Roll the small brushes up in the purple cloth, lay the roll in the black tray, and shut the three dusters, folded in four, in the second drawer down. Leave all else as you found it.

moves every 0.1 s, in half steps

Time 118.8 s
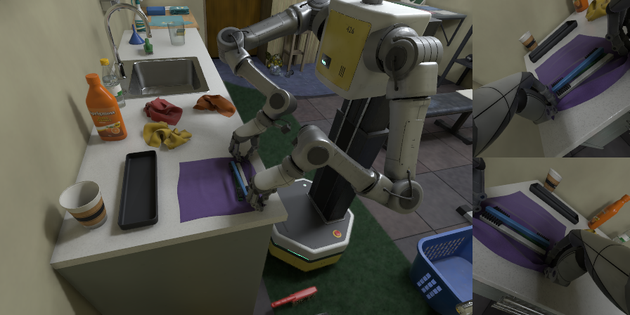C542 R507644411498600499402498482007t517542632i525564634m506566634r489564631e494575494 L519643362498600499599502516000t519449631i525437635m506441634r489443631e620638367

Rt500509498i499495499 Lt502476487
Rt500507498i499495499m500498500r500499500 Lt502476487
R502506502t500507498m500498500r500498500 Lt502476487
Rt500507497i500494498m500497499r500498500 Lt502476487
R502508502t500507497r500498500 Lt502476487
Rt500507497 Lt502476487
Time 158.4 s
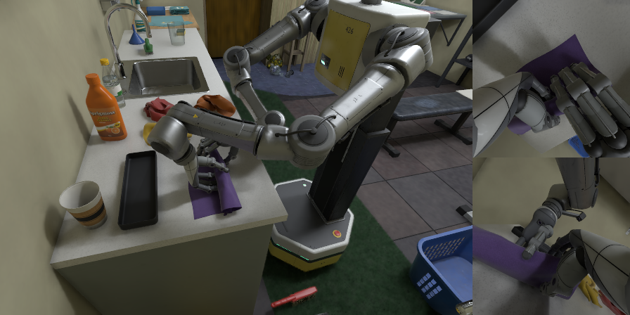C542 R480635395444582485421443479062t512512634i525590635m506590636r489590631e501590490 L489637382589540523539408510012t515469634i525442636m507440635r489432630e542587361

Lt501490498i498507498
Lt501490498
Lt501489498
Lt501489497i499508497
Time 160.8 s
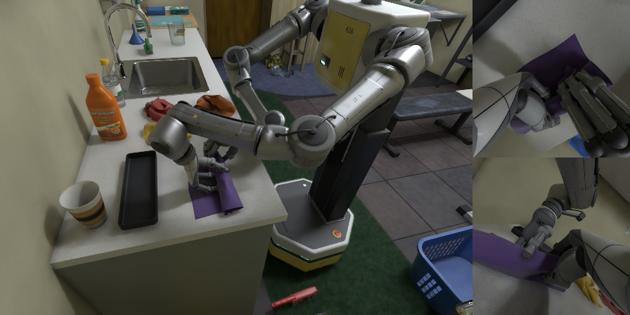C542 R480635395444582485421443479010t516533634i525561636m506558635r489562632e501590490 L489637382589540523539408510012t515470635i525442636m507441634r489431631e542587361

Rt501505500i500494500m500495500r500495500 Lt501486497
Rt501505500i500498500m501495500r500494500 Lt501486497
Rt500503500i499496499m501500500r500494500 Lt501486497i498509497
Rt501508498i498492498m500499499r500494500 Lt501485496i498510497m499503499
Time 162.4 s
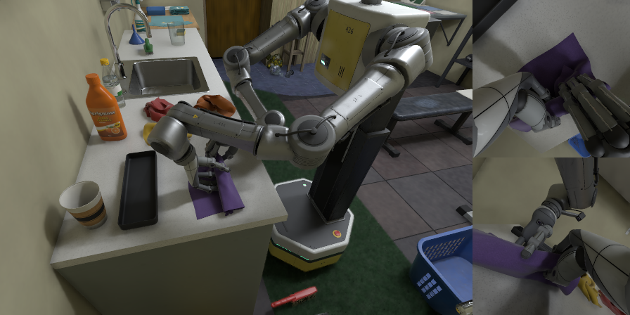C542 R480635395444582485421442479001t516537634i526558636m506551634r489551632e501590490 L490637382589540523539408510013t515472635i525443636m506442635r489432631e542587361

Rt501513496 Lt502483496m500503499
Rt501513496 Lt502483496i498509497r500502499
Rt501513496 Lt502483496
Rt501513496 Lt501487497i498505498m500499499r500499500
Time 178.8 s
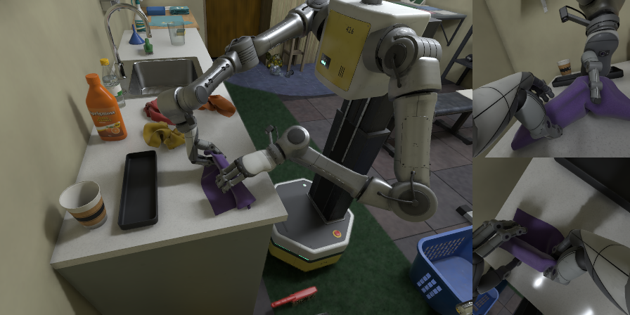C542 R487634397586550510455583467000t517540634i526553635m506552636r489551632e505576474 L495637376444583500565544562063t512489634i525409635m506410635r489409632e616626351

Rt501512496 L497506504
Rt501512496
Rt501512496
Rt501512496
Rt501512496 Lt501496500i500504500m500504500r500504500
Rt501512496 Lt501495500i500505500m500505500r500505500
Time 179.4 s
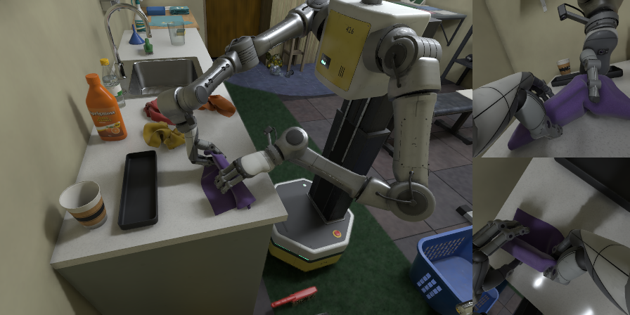C542 R487634397586550510455583467000t517540634i526553635m506552636r489551632e505576474 L494638377444583501565544562059t512487634i525411636m506412635r489411632e616627352

Rt501512496 Li500505500m500505500r500505500
Rt501512496 Lt501496500i500505500m500505500r500505500
Rt501512496 Lt501496500i500505500m500505500r500505500
Rt501512496 Lt501496500i500505500m500505500r500505500
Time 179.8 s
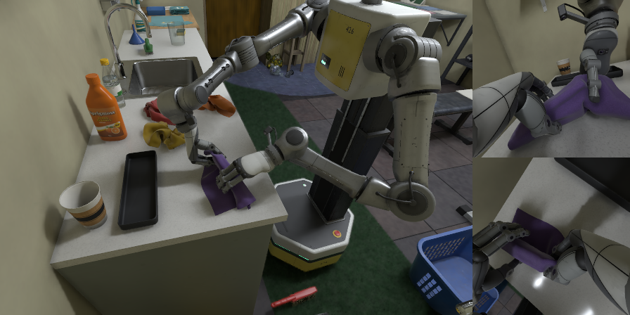C542 R487634397586550510455583467000t517540634i526553635m506552636r489551632e505576474 L494638377444583501565544562047t513482634i525418636m506418635r489417632e616627352

Rt501512496 Lt501496500i500505500m500505500r500505500
Rt501512496 Lt501496500i500505500m500505500r500505500
Rt501512496 Lt501496500i500505500m500505500r500506500
Rt501512496 Lt501496500i500505500m500505500r500506500
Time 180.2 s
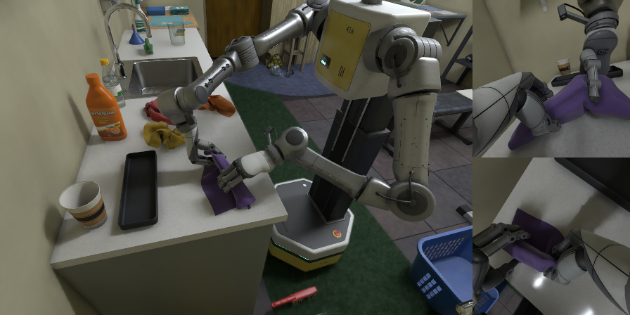C542 R487634397586550510455583467000t517540634i526553635m506552636r489551632e505576474 L494638377444583501565544562037t514477634i525424636m506425635r489424632e616627352

Rt501512496 Lt501496500i500505500m500505500r500506500
Rt501512496 Lt501496500i500505500m500505500r500506500
Rt501512496 Lt501496500i500505500m500505500r500506500
Rt501512496 Lt501496500i500506500m500505500r500506500
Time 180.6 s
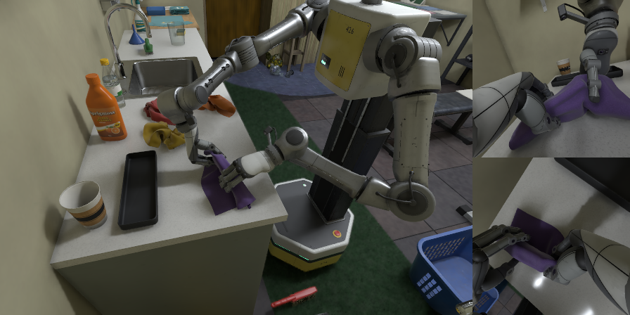C542 R487634397586550510455583467000t517540634i526553635m506552636r489551632e505576474 L494638377444583501565544562026t515473634i525430636m506431635r489432632e616627352

Rt501512496 Lt501496500i500506500m500505500r500506500
Rt501512496 Lt501495500i500506500m500505500r500506500
Rt501512496 Lt501495500i500506500m500505500r500506500
Rt501512496 Lt501495500i500506500m501505500r500506500
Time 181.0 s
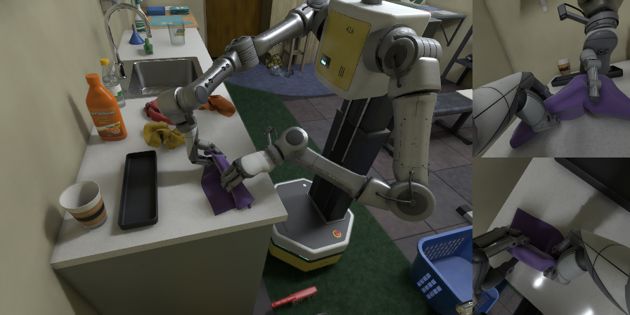C542 R487634397586550510455583467000t517540634i526553635m506552636r489551632e505576474 L494638377444583501565544562014t515468634i525438636m506437636r489439632e616627352

Rt501512496 Lt501495500i500506500m501505500r500506499
Rt501512496 Lt501494500i500506500m500505500r500507499
Rt501512496 Lt501493500i500507499m500506500r500507499
Rt501513496 Lt500498499i500508498m500506499r500506499
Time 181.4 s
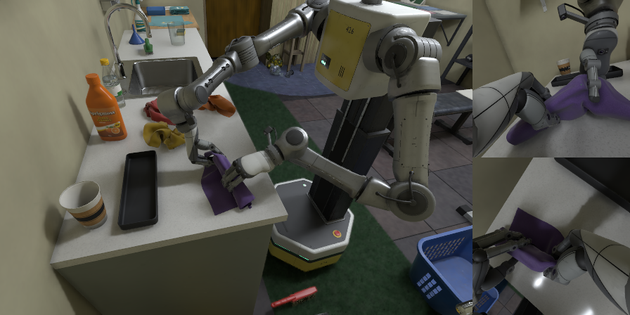C542 R487634397586550510455583467000t517540634i526553635m506552636r489551632e505576474 L494638376444583501565544562010t515469636i526442637m507444636r489444632e616627352

Rt501513496 Li499504499m500506500r500505499
Rt501512496 Lt502489498i498505498m500501499
Rt501512496 Lt502484497i498506498m499501499
Rt501512496 Lt502480496i498508497m499502498
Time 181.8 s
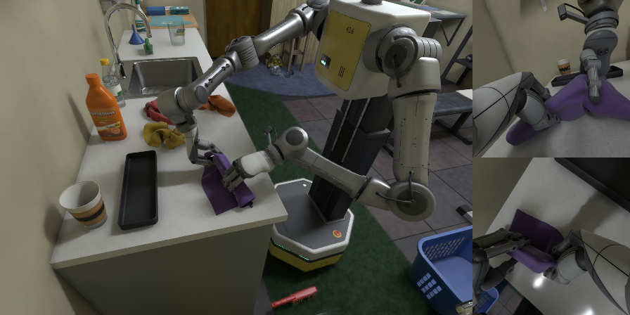C542 R487634397586550510455583467000t517540634i526553635m506552636r489551632e505576474 L494638377444583501565544562008t515468635i526443636m506445635r489446632e616627352

Rt501513496 Lt502481495i498509497r500503499
Rt501513496 Lt502482495
Rt501512496 Lt502483495r500504498
Rt501512496 Lt502483495
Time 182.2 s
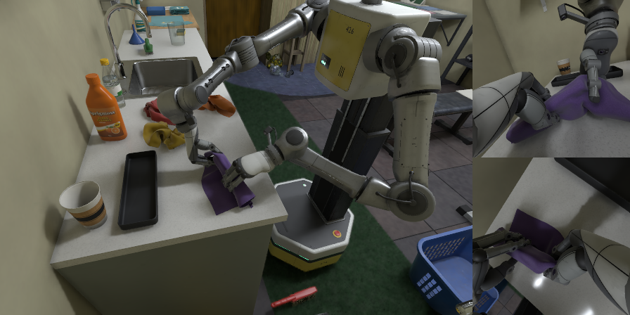C542 R487634397586550510455583467000t517540634i526553635m506552636r489551632e505576474 L494638377444583501565544562005t516466635i526443637m506446635r488446632e616627352

Rt501512496 Lt502484495
Rt501512496 Lt502484495
Rt501512496 Lt502484496
Rt501512496 Lt502484496
Rt501512496 Lt502484496
Rt501512496 Lt502483496
Rt501512496 Lt502484496
Rt501512496 Lt502484496
Rt501512496 Lt502484496
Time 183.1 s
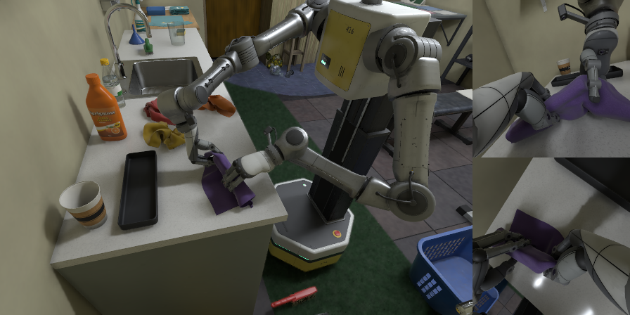C542 R487634397586550510455583467000t517540634i526553635m506552636r489551632e505576474 L494638377444583501565544562005t516466635i526443636m506446635r488446632e616627352

Rt501512496 Lt502484496
R503496505t500506498i498500500m500502500r499506500 Lt502484496
R503494505t499495499i501512501m501515501r499514501 Lt502484496
R503494505t498488500i499518500m500519500r500522500 Lt502484496
Rt498485501i500519500 Lt502484496
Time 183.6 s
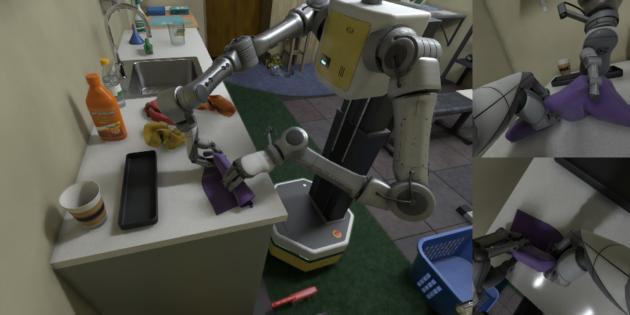C542 R487633397586550510455583467011t516536634i526563636m507564636r488565632e505576475 L494638377444583501565544562005t516466635i526443636m506446635r488446632e616627352

Rt498490500m500511499r500510499 Lt502484496
Rt499496500 Lt502484496
Rm500503500 Lt502484496
Rr500501500 Lt502484496
Lt502484496
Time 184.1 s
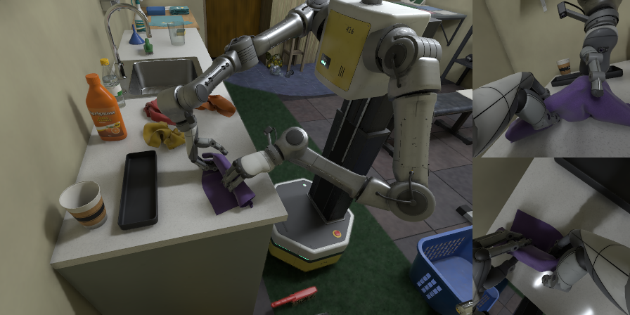C542 R487633397586550510455583467033t515526634i525575636m506575635r488575631e505576475 L494638377444583501565544562005t516466635i526443636m506446635r488446632e616627352

Lt502484496
Lt502484496
Lt502484496
Lt502484496
R501500504 Lt502484496
R491498506 Lt502484496
R480492508t500498500i500502500m500502500r500502500e510468478 Lt502484496
R473486515497502506500t499495500i500505500m500506500r500506500e494472497 Lt502484496e493496495
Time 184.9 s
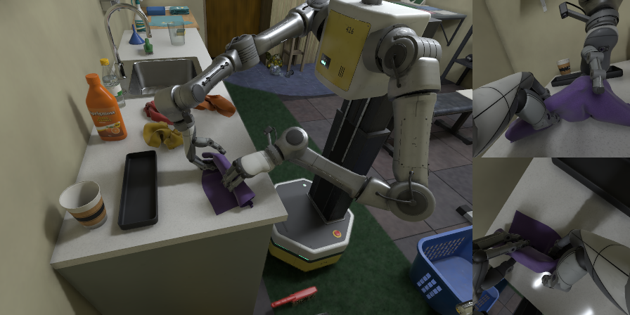C542 R485632397586550510455583467033t514526634i525575636m506575635r488576631e505573473 L494638377444583500565544562005t516466635i526443636m506446635r488446632e616627352

R465480522495504513500t499492500i500509500m500509500r500509500 Lt502484496
R468476530494506521500t498490500i500510500m500510500r500510500 Lt502484496
R473476535493506527500t499491500i500509500m500508500r500508500 Lt502484496
R480474539492504531500m500505500 Lt502484496
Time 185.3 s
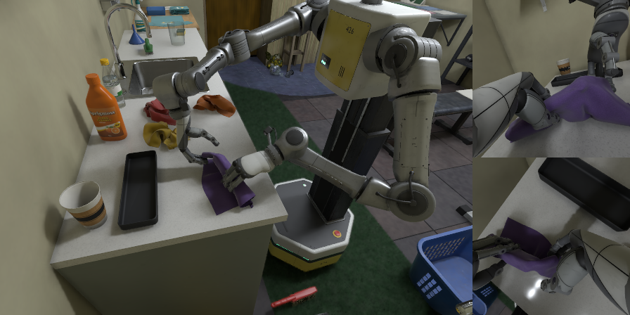C542 R477628402578562505443575466055t513515634i525586636m506586635r488587631e497573487 L494638377444583501565544562005t516466635i526443636m506446635r488446632e616626351

R489476539490502531500 Lt502484496
R495478538492496529500 Lt502484496
R499478538492490529500 Lt502484496
R501480539494488529500e480486559 Lt502484496
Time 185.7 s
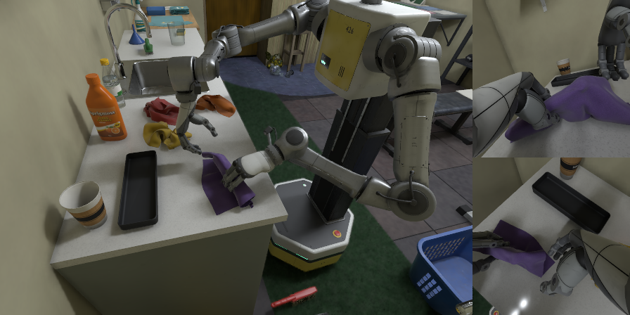C542 R474624409562579502429557460060t512513634i525589636m506588635r488589631e490573504 L494638376444583501565544562005t516466635i526443636m506446635r488446632e616626351

R502482541495486527500e483484556 Lt502484496
R502480541493486527500 Lt502484496
R502482541492488529500 Lt502484496
R504484542494488529500 Lt502484496
